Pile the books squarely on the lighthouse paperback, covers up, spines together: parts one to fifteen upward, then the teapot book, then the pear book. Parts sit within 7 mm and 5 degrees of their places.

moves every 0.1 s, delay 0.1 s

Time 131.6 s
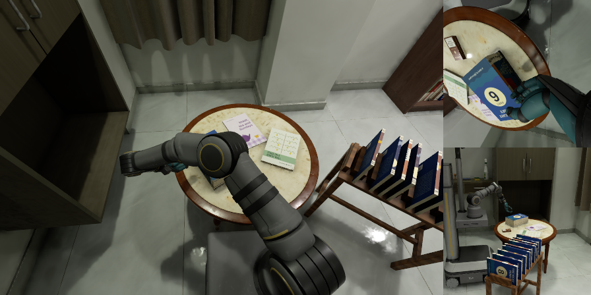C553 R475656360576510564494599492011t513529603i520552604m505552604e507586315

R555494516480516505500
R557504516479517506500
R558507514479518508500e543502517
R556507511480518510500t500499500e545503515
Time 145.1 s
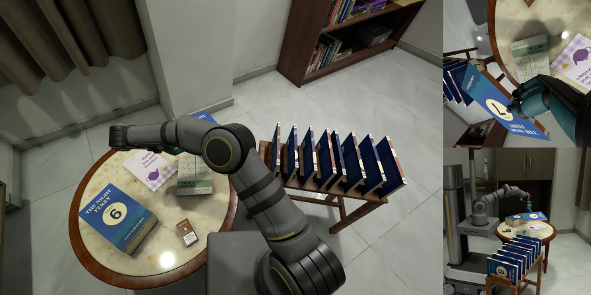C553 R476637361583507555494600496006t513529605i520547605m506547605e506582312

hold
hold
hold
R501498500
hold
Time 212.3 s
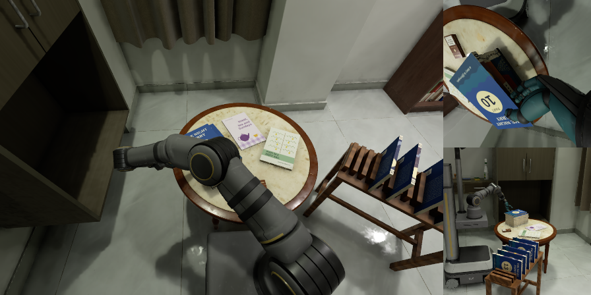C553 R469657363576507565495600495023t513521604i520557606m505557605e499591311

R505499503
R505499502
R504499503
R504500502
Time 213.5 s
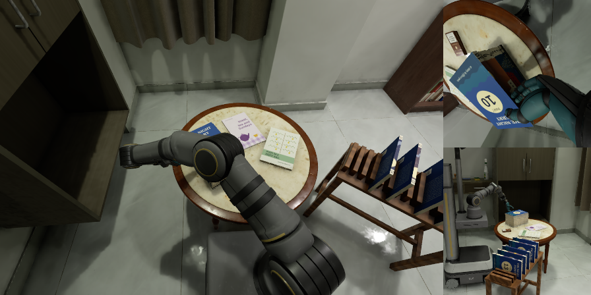C553 R473657365576507565495600496022t513522604i519557605m505557605e501590312

R504499502i501500501
hold
hold
hold
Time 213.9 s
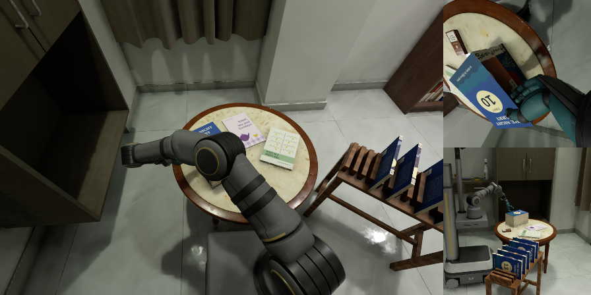C553 R474656366576507565495600496022t513522604i520557606m505557605e501589313

hold
R495496495i500498500m500499500
R490489491t500506499i499496499m500497499
R489471490t500501500i500498499m500499499
R496454494498501501500t500506499i499496499m500497499
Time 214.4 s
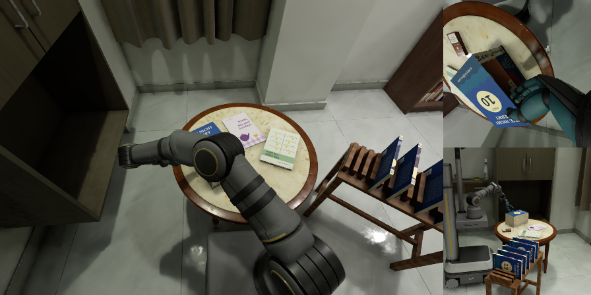C553 R472655364576507565495600496018t513525604i520554605m505555605e501589312

R515450502493505502500t500499501i500501501m500500501
R535459510487509503500t500502500i500499500m500499500
R551476515481512503500t500497501i500502501m500501501
R558489517479514505500e540490518
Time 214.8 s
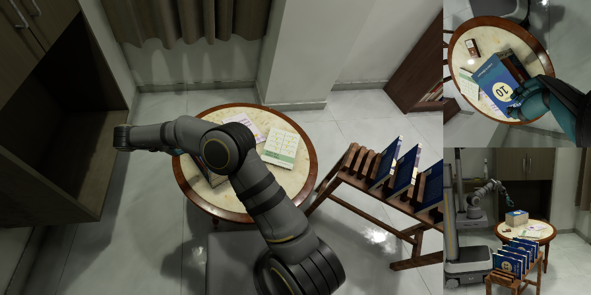C553 R480639365580517557491598484016t513526604i520553605m505554605e508579312

R560498516478515506500
R560502514478516508500t500499500
R558503511479515510500
R557504509481514512500
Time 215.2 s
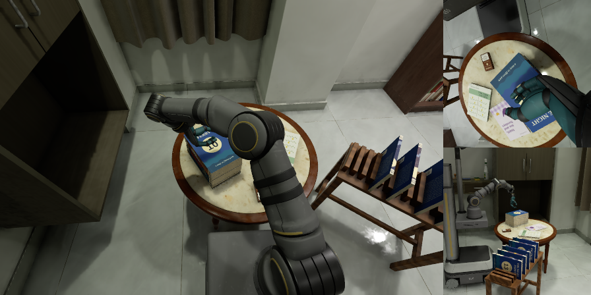C553 R500640369586536536478590462019t513524604i520555606m505555606e522577318

R555504506482514514500
R553504504483514515500
R550504502485514517500
R549503501487514518500
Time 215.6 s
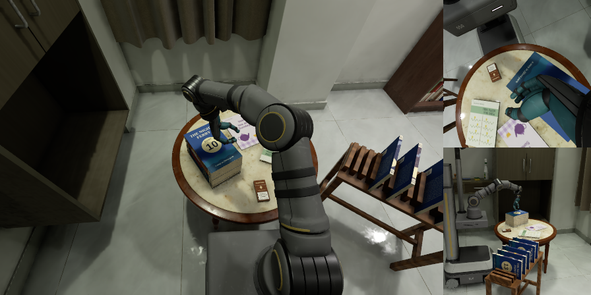C553 R518642370582556513457575450019t513524604i520555606m505555606e536576320

R548503500489514519500
R546502500490513520500
R545502499492513520500e544504496
R543501499494513521500
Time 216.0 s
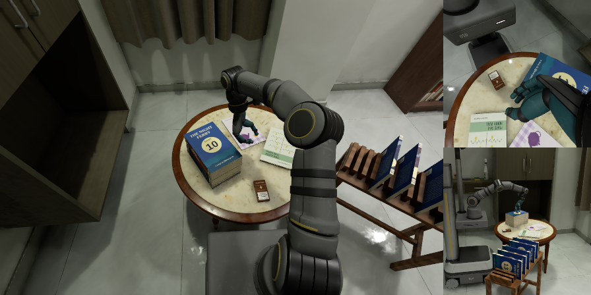C553 R533644369567574493433556451019t513524604i520555606m505555606e550577320

R543500498496514521500
R542499498498514522500
R542499498501514522500
R541498498503514522500
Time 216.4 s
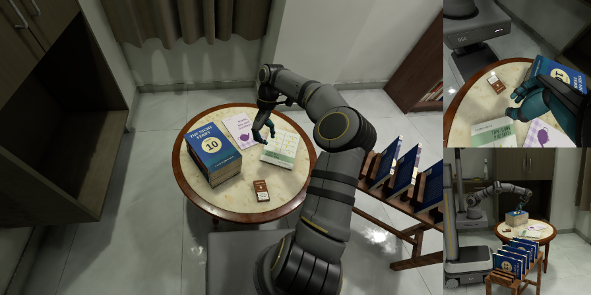C553 R545644368547586482416537460019t513524604i520555606m505555606e561578317

R541498498505514521500
R542498499506514521500
R543498499508514520500
R544498498510514519500
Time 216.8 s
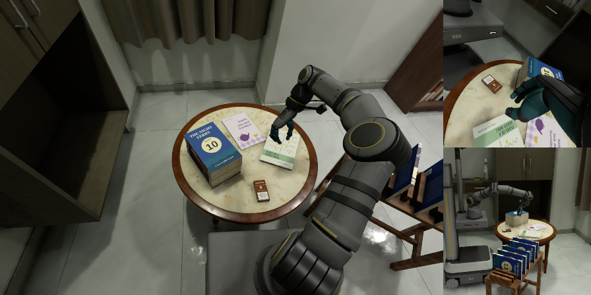C553 R560644368517597482403514479019t513524604i520555606m505555606e577579308

R544498498512515518500
R544498497513515517500
R537499498511513514500
R528500498509510511500
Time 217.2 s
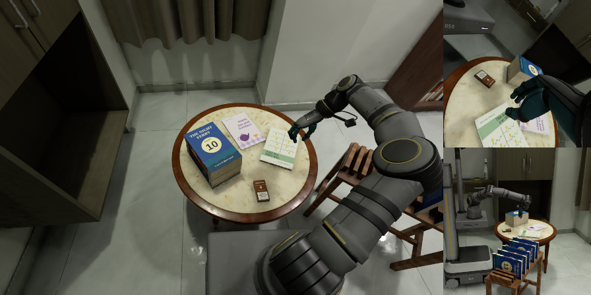C553 R572643367497600494400497495019t513524604i520555606m505555606e585581301

R516500499
hold
hold
hold
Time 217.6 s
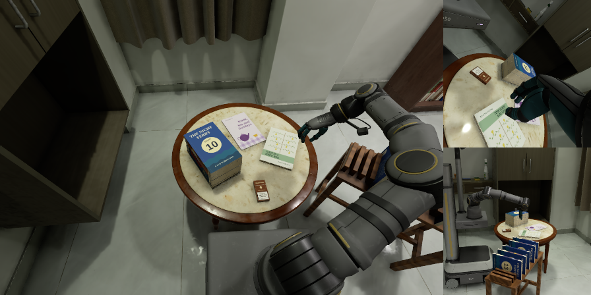C553 R577643367490599500401490501019t513524604i520555606m505555606e590583296

R500500500500500500500
hold
B501498497
B503490488
B506480474
B509469460
R501500501 B511459447
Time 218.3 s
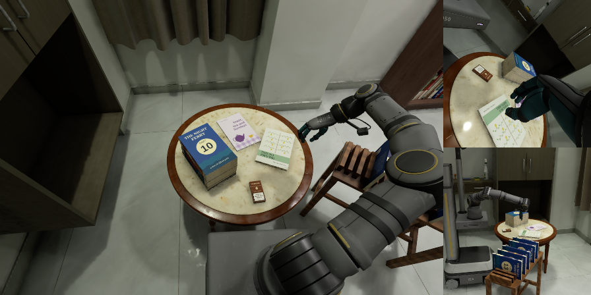C553 R578643367490599500401490501019t513524604i520555606m505555606e593583296

B513451437
B514445429
B515441424
B515439422
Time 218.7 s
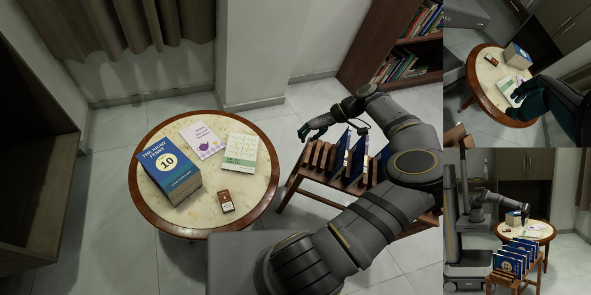C553 R578643367490599500401490501019t513524604i520555606m505555606e590583296

B515439422
B514442425
B513447431
B512454440
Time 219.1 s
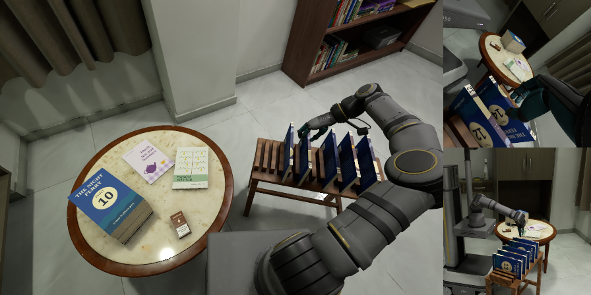C553 R577644367490599500401490501019t513524604i520555606m505555606e590583296

B511462450
B508471462
B505482476
hold
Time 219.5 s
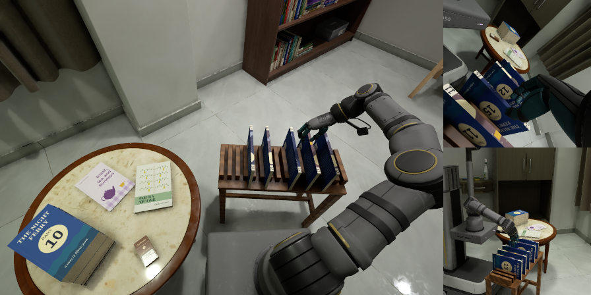C553 R577644367489599500401489501019t513524604i520555606m505555606e591583296

hold
hold
hold
hold
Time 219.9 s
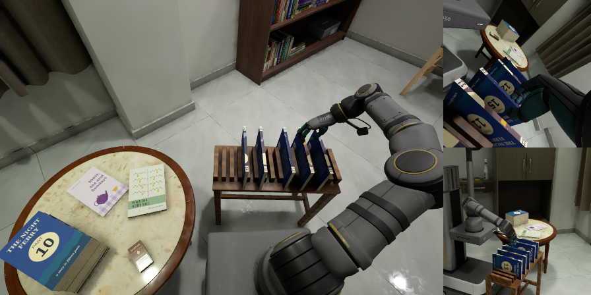C553 R577643367490599500401490501019t513524604i520555606m505555606e590583296

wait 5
R499500500
hold
hold
hold
R501506500
R503513499
R505522499500501500500
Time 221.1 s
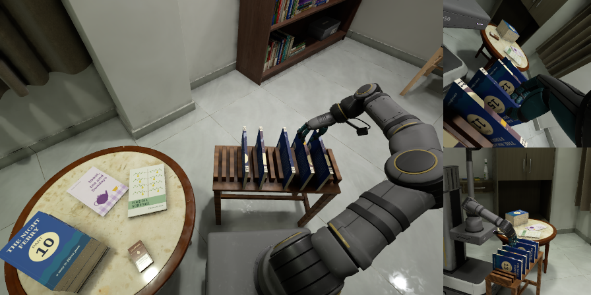C553 R577644367490599500401490501019t513524604i520555606m505555606e590584296

R506528499
R505528499
R503525500
R501520500
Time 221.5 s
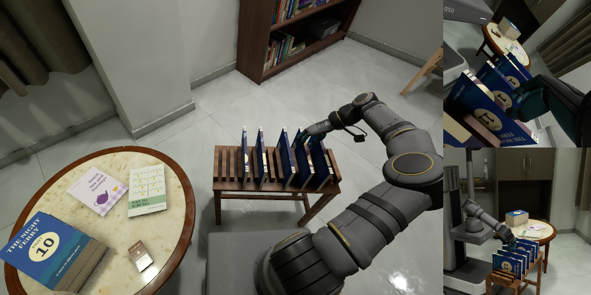C553 R579653367490599500401490502019t513524604i520555606m505555606e592588297

R500516500
R500511500
hold
hold
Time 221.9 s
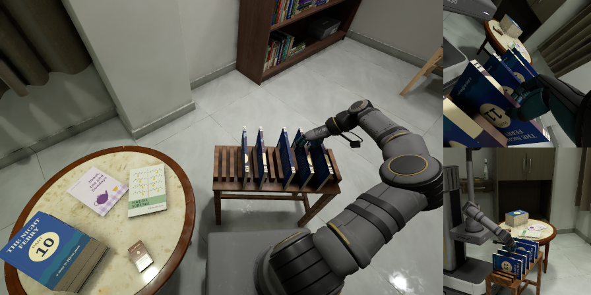C553 R579658367490599500401490502019t513524604i520555606m505555606e592590298

hold
hold
Rt500505500i500493500m500494500
R499499500500500499500
Rt500505500i500492499m500494499
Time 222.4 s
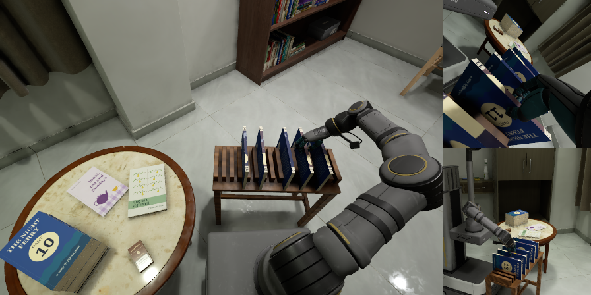C553 R579659367490599500401490502014t513526604i520552606m505552606e592590298

R498499500500500498500t500505500i500492499m500494499
R498500500t500499500i500498500m500494500
Rt500503499i500498499m500499500
R499500500500500499500t501512496i499495498m500498498
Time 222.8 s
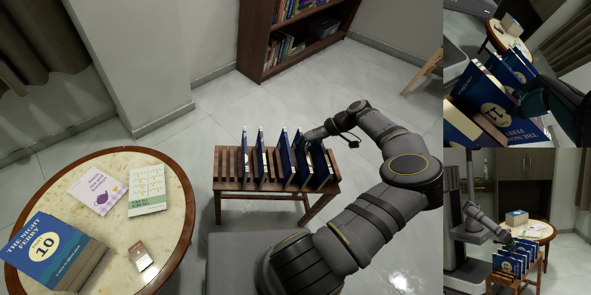C553 R579659367492600500400492502009t513525605i520547606m505546606e592589298

R499500500t502521493i498492496m499495496
R499498500500500499500t503524491i497489496m499491495
R499496500t502522491i497488495
R500488500500500497500
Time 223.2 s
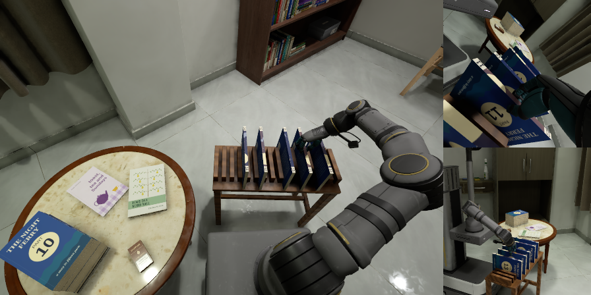C553 R579658367493600500400493502006t513529604i519547606m505547605e592588297

R501478500500500495500
R502460500500500494500
R502444500500500495500
R502430501
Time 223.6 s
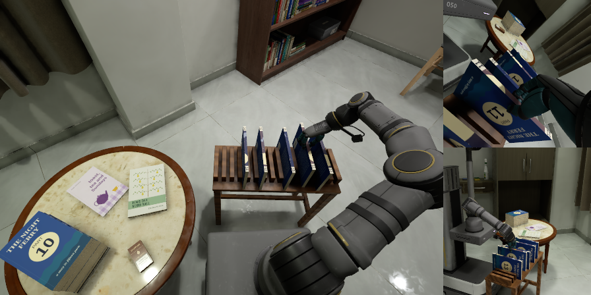C553 R579647367498600500400498502006t512529604i519547606m505547605e589581296

R500423501500500498500
R493425505500499497500
R485433509500497495500
R474454517500494491500
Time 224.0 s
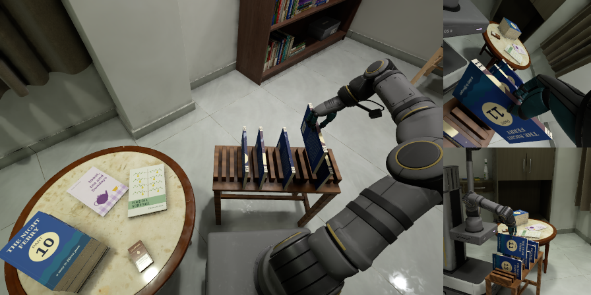C553 R579625368501600501400501501006t512529604i519547606m505547605e585574295

R465474522500492488500
R458490526500491486500
R456497526501491485500
R455501525502491484500
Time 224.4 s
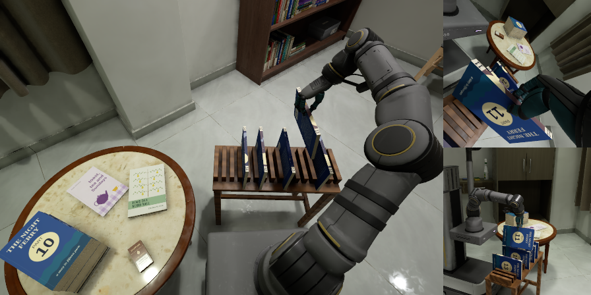C553 R566616376517598502402517491006t512529604i519547606m505547605e574570303

R454503523503492483500
R453505521503492482500
R453506519503493481500
R452507517504494481500
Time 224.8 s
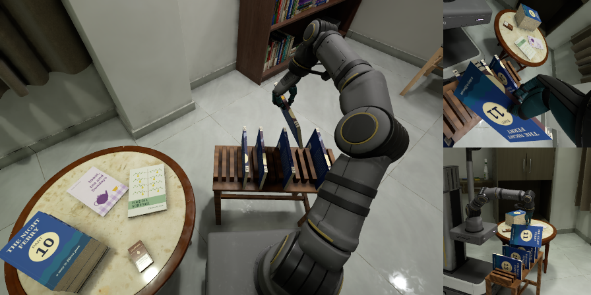C553 R553617383534594506408535483006t512529604i519547606m505547605e566570309

R452506514505495480500
R452505510506495479500e465499510
R452505506506495478500e464500509
R451504501506495478500
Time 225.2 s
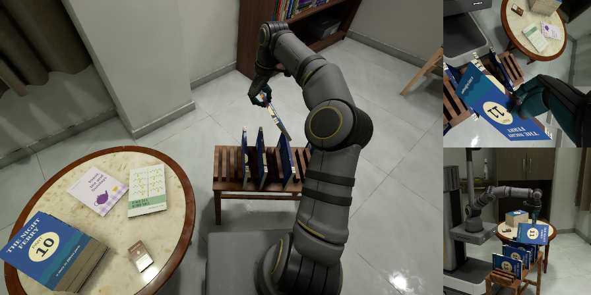C553 R535620388558580515422559480006t512529604i519547606m505547605e551570315

R450504497506495478500
R450502492507496478500
R450501489508495478500
R450501484508495478500
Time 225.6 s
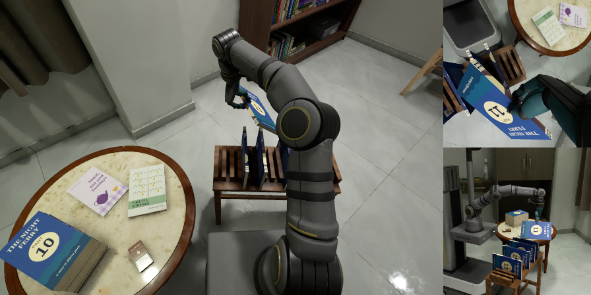C553 R521620387573564522439577481006t512529604i519547606m505547605e541570316

R449501480508494478500
R448502475508493479500
R448503471508492480500
R447506467508491481500
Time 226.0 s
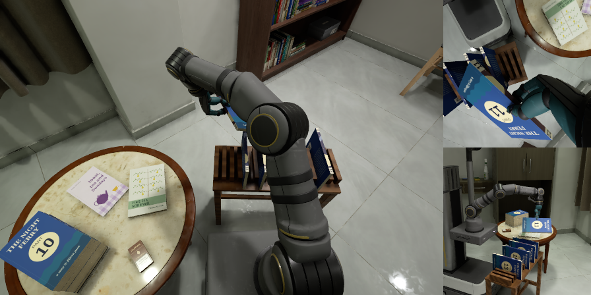C553 R502620379586538535464592486006t512529604i519547606m505547605e524570313

R447508465508490482500
R448511462508488483500e464510490
R450513462508488484500
R460513468507490487500
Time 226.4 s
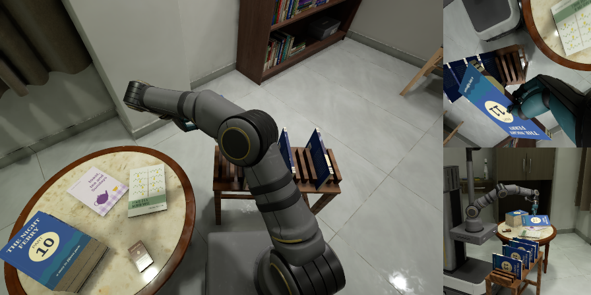C553 R484623367586516549486599492006t512529604i519547606m505547605e511573310

R471509477505493491500
R485505487503496495500
hold
hold
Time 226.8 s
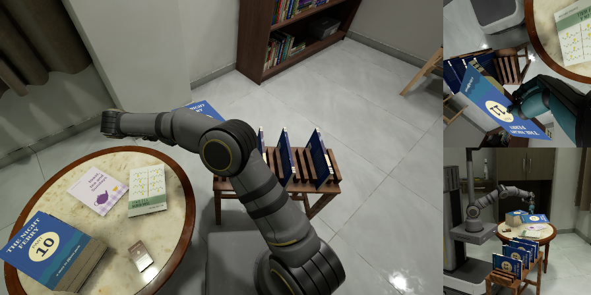C553 R476625362583507555494600496006t512529604i519546606m505547605e505576308

R500499500
hold
hold
hold
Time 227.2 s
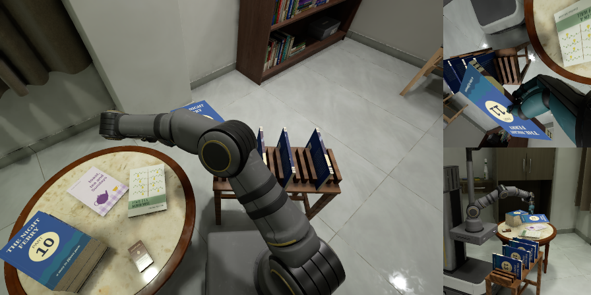C553 R475625362583507555494600496006t512529604i519546606m505547605e505576308

B498506507
B495515519
B490527534
B486536547
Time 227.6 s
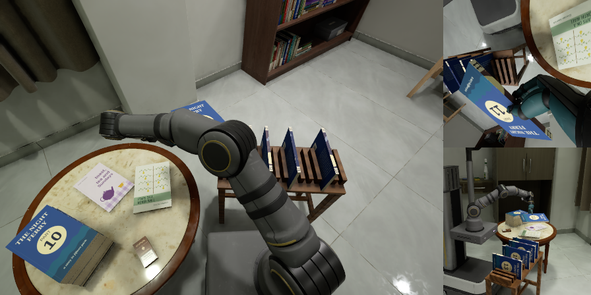C553 R475626361583507555494600496006t512529604i519546606m505547605e504576307

R500499499 B482545559
B479552568
B477557574
B476559578
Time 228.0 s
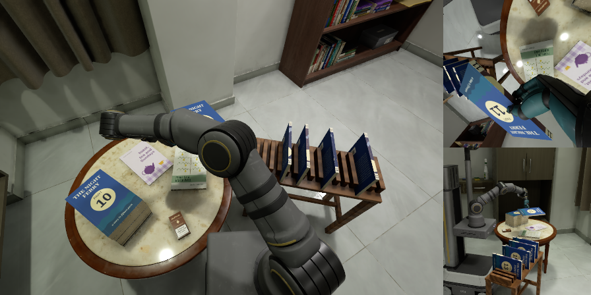C553 R476626361583507555494600496006t512529604i519546606m505547605e505576307

B475559579
B476557576
B478553571
B481548563
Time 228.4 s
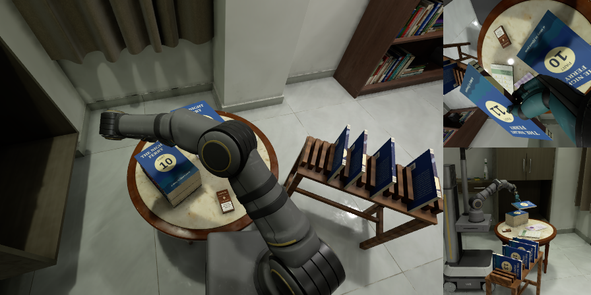C553 R476625361583507555494600496006t512529604i519546606m505547605e505576308

B484540553
B488531540
B492520527
B497510513
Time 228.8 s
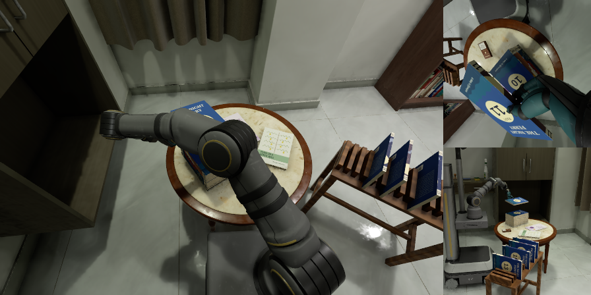C553 R476625362583507555494600496006t512529604i519546606m505547605e506576308

hold
hold
hold
hold
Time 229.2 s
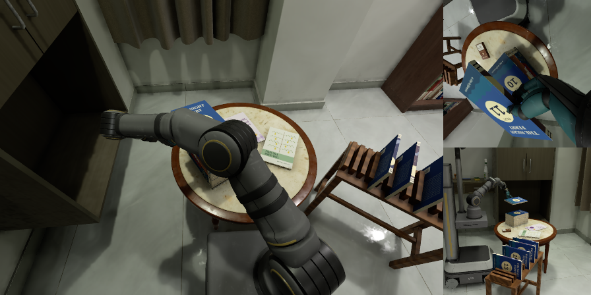C553 R476625362583507555494600496006t512528604i519546606m505547605e505576308

hold
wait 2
R501507500
R501518500
R501535500501501500500
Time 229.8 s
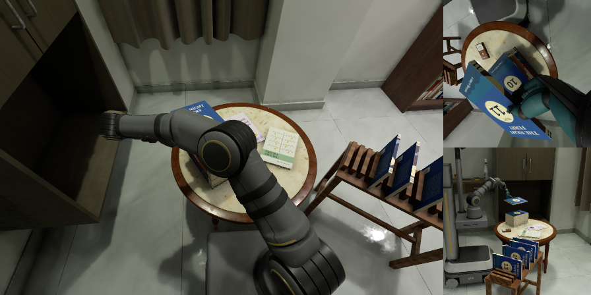C553 R476628362583507555494600496006t512528604i519546606m505547605e505577308

R500549500501502500500
R500556500
R500556500501502501500
R500548499500501501500
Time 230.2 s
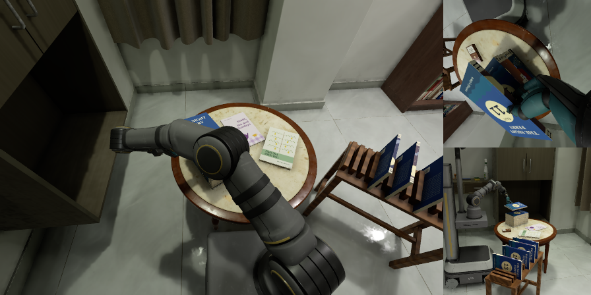C553 R475645361585507553494600497006t512528604i519546606m505547605e501585310

R501539499
R500529499
R500521499499500499500
R500512500
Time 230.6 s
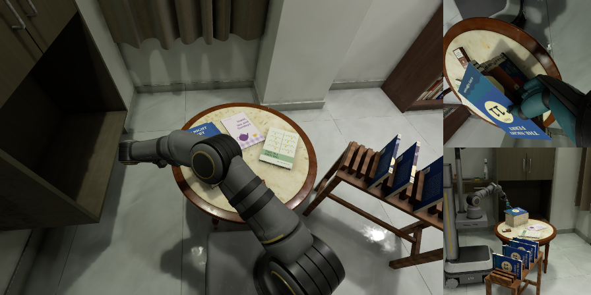C553 R475656361585507552494600497006t512529604i519546606m505547605e499590311

hold
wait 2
R500500500t501517494i499491496m500494497
Rt500506498i500497499m500498499
R500501500t500499500i499500500m500501500
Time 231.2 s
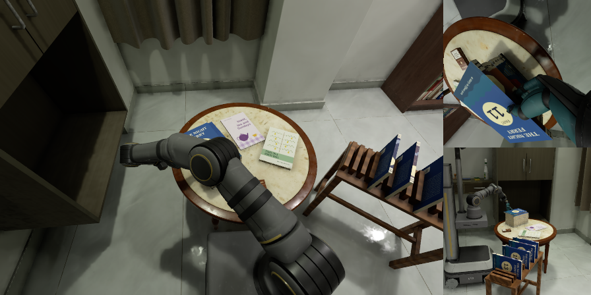C553 R475659361585507552495600496007t512528605i520547606m505547605e498593312

Rt500499500i499501500
R500501499t500499500i499502500m500502500
R498500498t500499500i500503500m500503500
R494500495500498501500t500496499i500507500m500506500
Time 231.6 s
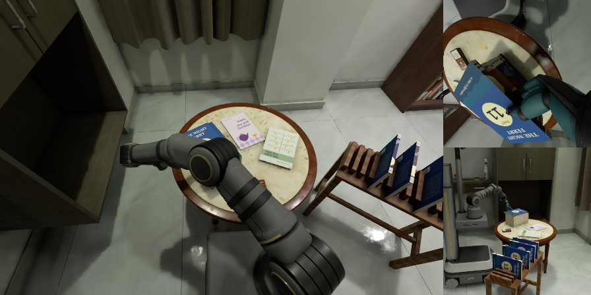C553 R475659361585507552495600496012t512525605i519549606m505549605e498593311

R489499492500497501500t501494499i500508499m500507500
R486498489500494501500
R486495489500493500500t500499500i501503500e497497496
R490488493500491500500
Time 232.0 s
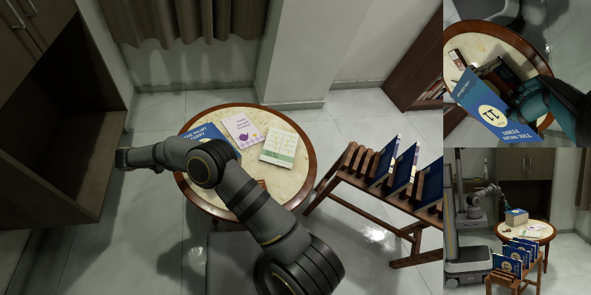C553 R471658358582507557494600496024t513520604i519557605m505556605e497592310

R496483498500491500500
R502485503500492500500
R506492505500495500500t500501500
R506497505
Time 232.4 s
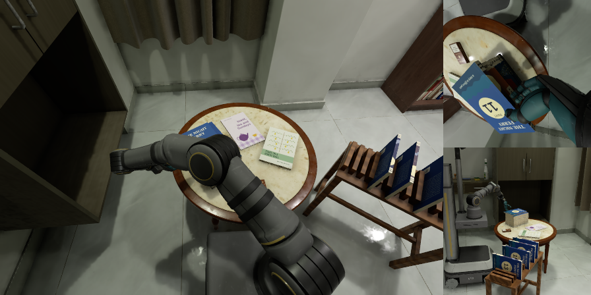C553 R470654358576507564495600495023t512521604i520557605m505556605e499587310

R505499504500499500500
R504499503
R504499503
R504499503
